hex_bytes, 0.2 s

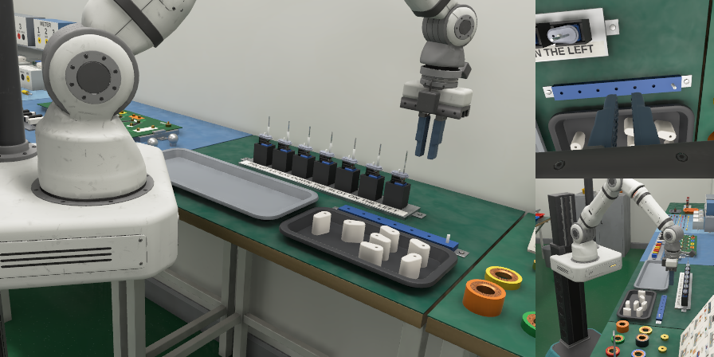R 311 256 929, 0 100 0, 78 0 -63, 13. Base. Camera 1212, 2 33 94, 100 -7 0

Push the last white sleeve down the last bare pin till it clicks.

70B9DE92C800800800E1E800800800
